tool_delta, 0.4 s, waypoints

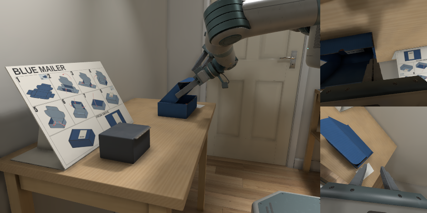R 198 95 1202, -53 82 23, -20 -38 91, 52. L 87 184 983, -72 62 30, -38 1 -93, 2. Base. Camera 1055, 0 24 97, 100 0 0

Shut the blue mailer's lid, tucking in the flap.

R561457494519493433500 L502502502500502500498 B500500500
